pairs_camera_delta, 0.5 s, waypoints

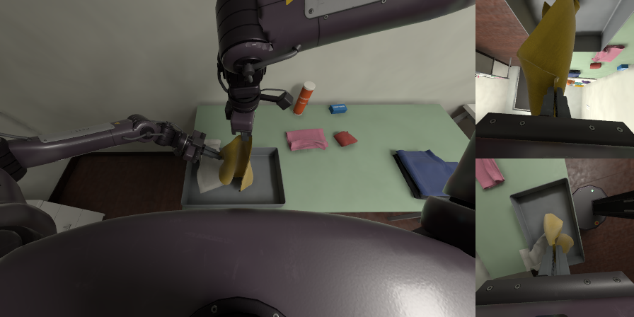R 23 -67 464, 6 47 88, -17 87 -46, 4. L -75 -11 620, 87 35 34, 17 -87 46, 3. Base. Head 0 62. Camera 852, 0 -47 -88

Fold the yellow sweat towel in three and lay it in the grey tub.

R: position x=+10 y=+0 z=+0 rotation rx=+0.2 ry=-0.4 rz=+0.2 grip=+2 | L: position x=+3 y=-3 z=-5 rotation rx=+0.7 ry=-2.8 rz=+1.5 grip=-3 | base forward=+0 left=+0 turn_left=+0.0
